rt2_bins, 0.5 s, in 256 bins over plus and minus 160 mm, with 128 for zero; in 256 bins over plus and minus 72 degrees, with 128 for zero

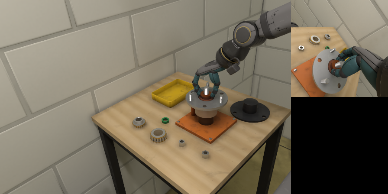R 447 41 121, 0 0 -100, 98 21 0, 29, tips 13 19 104, 20 60 105, 5 61 105. Base. Camera 67 562 504, 69 -52 -51, -65 -75 -12

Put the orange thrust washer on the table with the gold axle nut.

0 128 127 146 128 128 128 211 128 128 128 128 128 128 128 128 128 128 128 128
